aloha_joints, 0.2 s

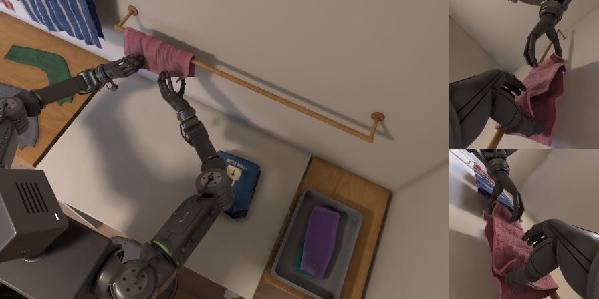R joints 80 14 -117 59 -97 -63 121, 678 51 1068, 88 39 27, -47 72 51, 61, tips 12 3 105, 18 76 105, 3 76 105, -11 76 102, -23 77 91. L joints 66 41 -85 57 -140 -65 152, 683 190 1074, 88 -39 27, 47 72 -50, 61, tips 12 -3 105, 18 -76 105, 3 -76 105, -11 -77 102, -23 -77 91. Torso joints 731. Base. Camera 94 -347 1999, 41 12 -90, 44 -90 8
[1.146, 0.712, -1.478, 1.002, -2.445, -1.134, 2.647, 0.76, 0.012, -0.003, 0.105, 0.018, -0.076, 0.105, 0.003, -0.076, 0.105, -0.011, -0.077, 0.102, -0.023, -0.077, 0.091, 1.399, 0.243, -2.034, 1.038, -1.698, -1.091, 2.104, 0.75, 0.012, 0.003, 0.105, 0.018, 0.076, 0.105, 0.003, 0.076, 0.105, -0.011, 0.076, 0.102, -0.023, 0.077, 0.091, 0.731, 0.000, 0.000, 0.000]

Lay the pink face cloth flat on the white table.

[1.146, 0.710, -1.479, 0.995, -2.446, -1.138, 2.649, 0.70, 0.012, -0.006, 0.105, 0.018, -0.074, 0.105, 0.003, -0.074, 0.105, -0.011, -0.073, 0.102, -0.023, -0.074, 0.091, 1.399, 0.244, -2.034, 1.039, -1.699, -1.092, 2.104, 0.69, 0.012, 0.006, 0.105, 0.018, 0.073, 0.105, 0.003, 0.074, 0.105, -0.011, 0.072, 0.102, -0.023, 0.074, 0.091, 0.731, 0.000, 0.000, 0.000]
